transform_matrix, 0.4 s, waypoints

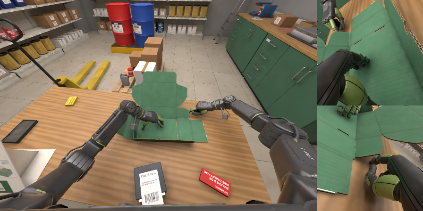R 566 -268 793, 8 25 -96, 31 91 26, 0, tips 33 78 95, 28 110 121, 6 40 64, -10 38 59, -22 37 55. L 459 31 816, 0 -1 -100, -16 99 -1, 96, tips 15 12 123, 21 -106 124, 4 -106 125, -13 -107 122, -28 -104 102. Base. Head -1 48. Camera 102 -2 1413, 67 -1 -74, -2 -100 0
right matrix: -0.946 0.314 0.078 0.566 0.323 0.912 0.252 -0.268 0.008 0.264 -0.964 0.793; gripper: 0.000; thumb: 0.033 0.078 0.095; index: 0.028 0.110 0.121; middle: 0.006 0.040 0.064; ring: -0.010 0.038 0.059; little: -0.022 0.037 0.055
left matrix: -0.988 -0.156 0.000 0.459 -0.156 0.988 -0.013 0.031 0.002 -0.013 -1.000 0.816; gripper: 0.096; thumb: 0.015 0.012 0.123; index: 0.021 -0.106 0.124; middle: 0.004 -0.106 0.125; ring: -0.013 -0.107 0.122; little: -0.028 -0.104 0.102
base: 0.000 0.000 0.000
head: -0.017 0.837

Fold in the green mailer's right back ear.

right matrix: -0.900 0.422 0.109 0.518 0.436 0.867 0.240 -0.240 0.007 0.264 -0.965 0.827; index: 0.029 0.110 0.121; ring: -0.010 0.037 0.058
left matrix: -0.988 -0.156 -0.007 0.458 -0.156 0.988 0.000 0.031 0.007 0.001 -1.000 0.813; index: 0.021 -0.105 0.125; ring: -0.013 -0.107 0.121
